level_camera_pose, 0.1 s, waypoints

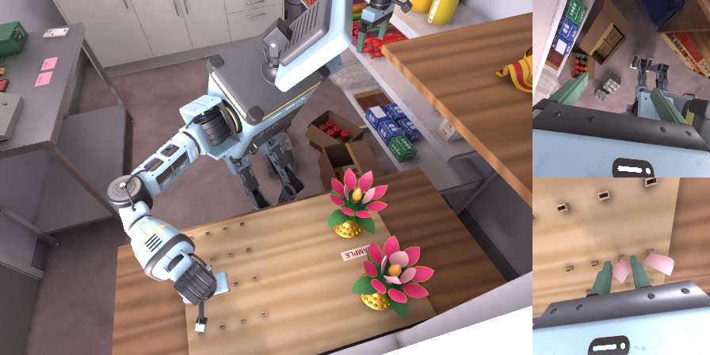R -210 830 216, -4 98 17, -97 0 -26, 32. L 331 549 975, 0 100 0, -76 0 -65, 110. Base. Camera 890, -6 81 59, 100 7 0
R448708304496598517403500474032 L583637494500600500424500435110 B500500500

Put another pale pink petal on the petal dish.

R448703304496599516404500473030 B500501500
